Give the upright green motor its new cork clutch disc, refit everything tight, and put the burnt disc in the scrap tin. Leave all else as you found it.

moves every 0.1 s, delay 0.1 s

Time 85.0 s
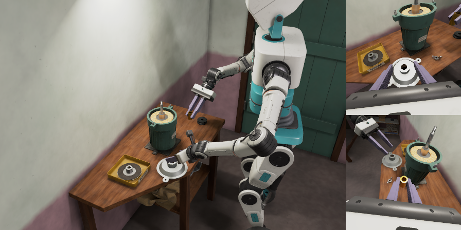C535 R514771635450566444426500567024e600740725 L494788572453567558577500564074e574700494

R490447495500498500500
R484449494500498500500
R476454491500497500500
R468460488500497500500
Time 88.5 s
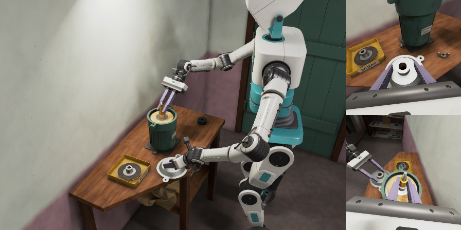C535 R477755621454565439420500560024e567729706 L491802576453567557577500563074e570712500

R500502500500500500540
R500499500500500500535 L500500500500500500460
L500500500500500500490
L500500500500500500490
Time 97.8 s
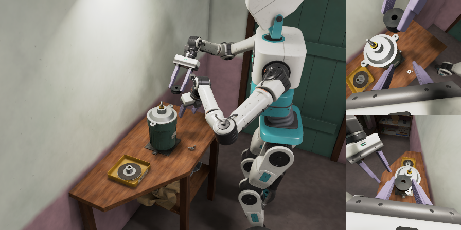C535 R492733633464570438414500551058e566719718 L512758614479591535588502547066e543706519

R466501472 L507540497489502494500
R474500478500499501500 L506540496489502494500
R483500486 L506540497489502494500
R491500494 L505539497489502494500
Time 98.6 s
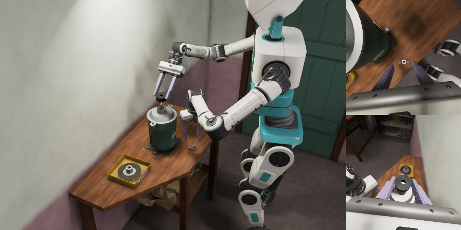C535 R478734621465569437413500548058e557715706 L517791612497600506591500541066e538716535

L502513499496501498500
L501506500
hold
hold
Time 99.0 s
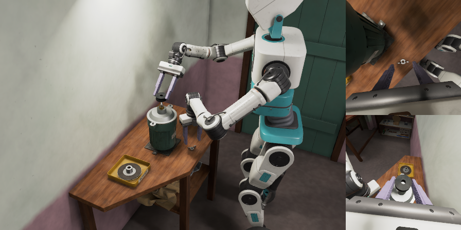C535 R478734621465569437413500549058e557715706 L518797611501600500592499540066e537718540

R500505501499500501500 L500507500500500501496
R500510501 L500515500
R500513500 L500522500500499500500
R500513500 L500525501
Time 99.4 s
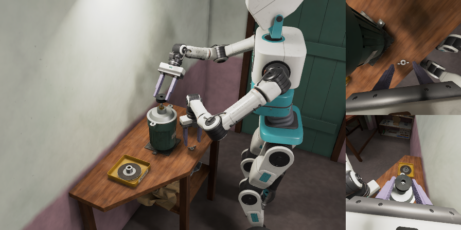C535 R478737621464568436413500549058e558717706 L518800611500600500592500540062e538720540

R501514500 L500523500
R500513500 L500518500500500501500
R500510500 L500510500
R501508500
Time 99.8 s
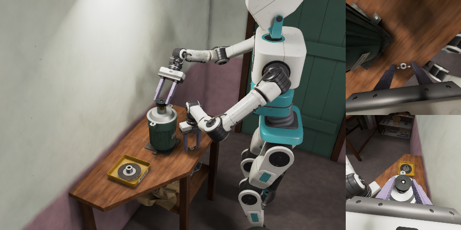C535 R477743621464568436413500549058e560719706 L518810611500600500591500541062e540723542

R500507500
R500506500
hold
hold
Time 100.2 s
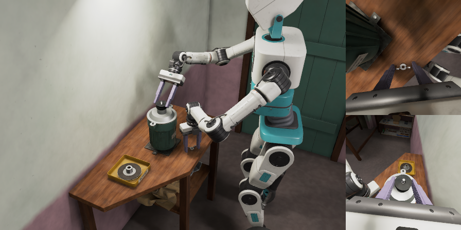C535 R477746621464568436413500549058e561720706 L518811611500600500591500541062e540724542

hold
R500501500500500500518 L500500500500500500483
hold
hold
hold
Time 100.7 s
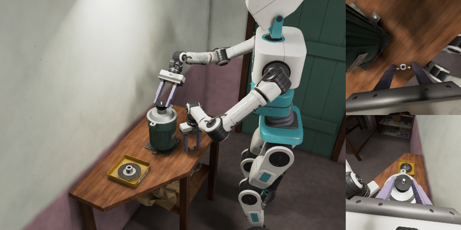C535 R477746621464568436413499549061e561721706 L518811611500600500591501541062e540724542

hold
hold
hold
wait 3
R502494504
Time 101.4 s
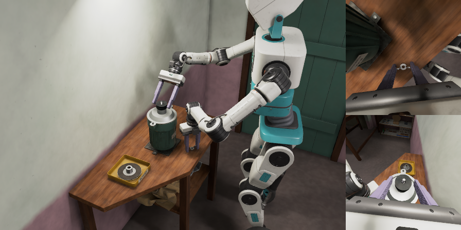C535 R477747621464568436413500549076e561721706 L518811611500600500591501541049e540724542

R505487510
R509479517
R512475523500502500500 L500499500
R514479533499507500500 L500494500
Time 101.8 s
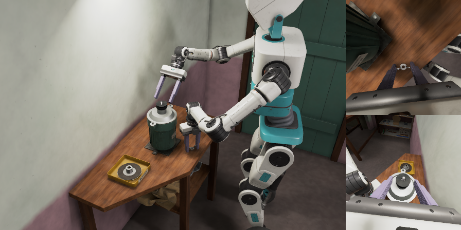C535 R480740627464568437413499549076e562719710 L518811611500600500591500541049e540724542

R517487541499511501500e524508531 L500488500
R518494545499514501500 L500481500
R518497547499516501500 L500474501
R518498549498516501500 L498467500
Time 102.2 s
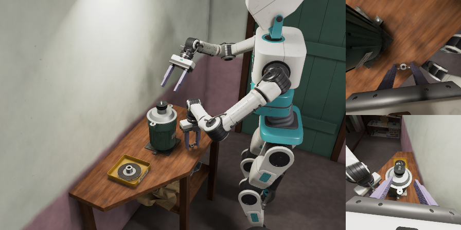C535 R489734648449566445426499567076e575722728 L518803611499600500591501541049e538721540

R518499548498516501500 L498462500
R517499545499515501500 L498460501
R515498540499514500500 L497459501
R511499530499510500500 L497459501
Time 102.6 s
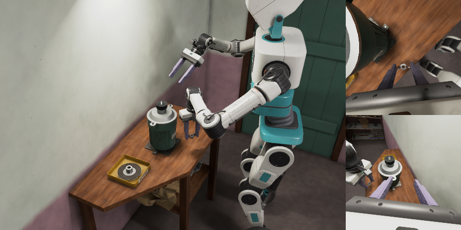C535 R496733666438564455441499581076e588723737 L517787612499600500591501541049e536716539

R507500520500506500500 L497459501
R503500510500503500500 L497460501
R501500503 L497460501
L495460501
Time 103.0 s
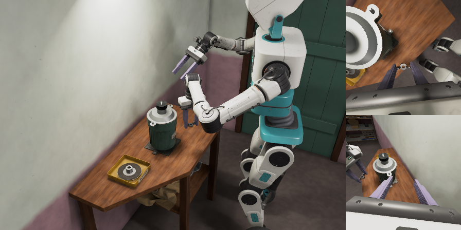C535 R498733673434564460448500586076e596722742 L515769612499600500591501541049e532709539

L492460502
L488462504e490476507
L484463505e489469507
L479467506e490469508
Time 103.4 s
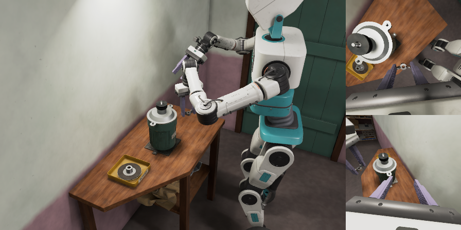C535 R498733673434564460448500585076e596721743 L510750613500600500591500541049e527696542

L474471508e491469511
L468477509e492474516
L464482510500500501500
L463489510
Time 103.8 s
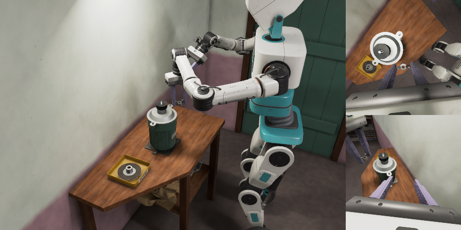C535 R498733673434564460448500585076e596722742 L499740617500600500591500541049e524687546

L463493511
L466497510
L471500508
L478502505
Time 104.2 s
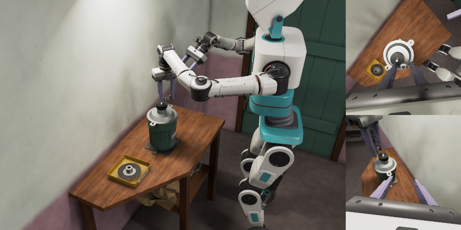C535 R498733673434564460448500585076e596722742 L482737622500600500591500541049e522682559

L486502503
L493501502
hold
hold
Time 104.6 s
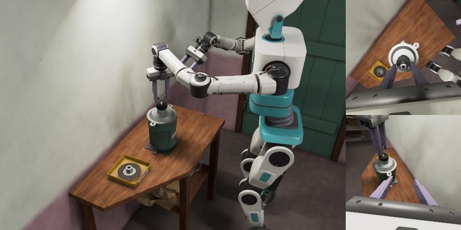C535 R498733673434564460448500585076e596722742 L478738623499600500591501541049e522682562

hold
hold
L500503500
L500507500
L500508500500500499500
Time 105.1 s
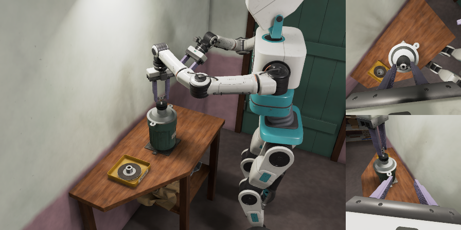C535 R498733673434564460448500585076e596722742 L478739623499600500591501541049e522682562

L500507500
L500506500
L500506500
hold
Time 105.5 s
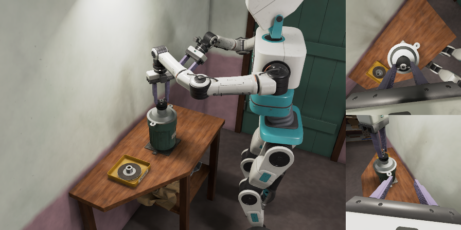C535 R498733673434564460448500585076e596722742 L478742623500600500591500541049e522684562

hold
hold
L500501499500522500500
L500502499500545500500
L500502499500553500500
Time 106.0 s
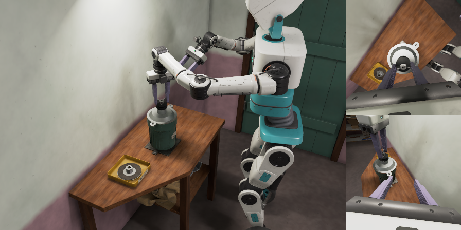C535 R498733673434564460448500585076e596722742 L478742623500600500598500519049e522683562

L500502499500553500500
L500502499500554500500
L500502499499550500500
L500501499499531500500
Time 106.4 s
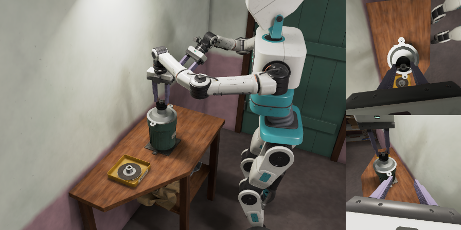C535 R498733673434564460448500585076e596722742 L478742623500600501587500450049e522683562

L500501499500511500500
hold
hold
L500502499500500500511
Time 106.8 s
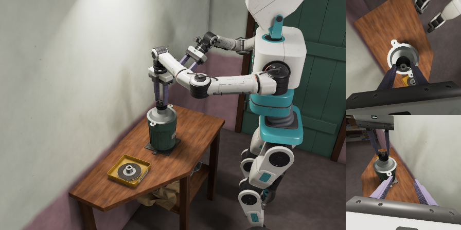C535 R498733673434564460448500585076e596722742 L478742623500600500569500428049e522682562

hold
hold
hold
hold
L500499501
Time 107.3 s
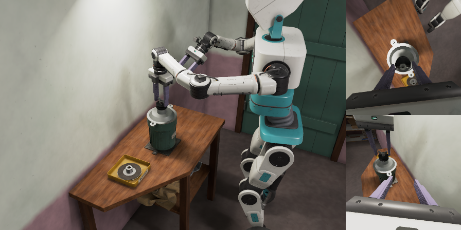C535 R498733673434564460448500585076e596722742 L478743622500600500569500428060e522683561

L505497504500499500500
L513494510500498500500
L522494508500498500500
L529497496500497500500
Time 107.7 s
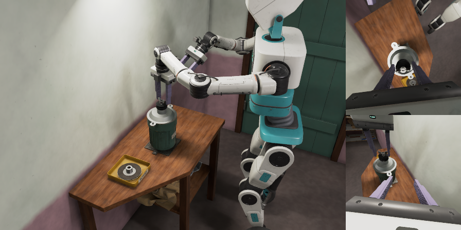C535 R498733673434564460448500585076e596722742 L482741625500600500571500429060e522682562

L526500482500497500500
L516501474500498500500
L502500472500498499500
L488500473500497499500
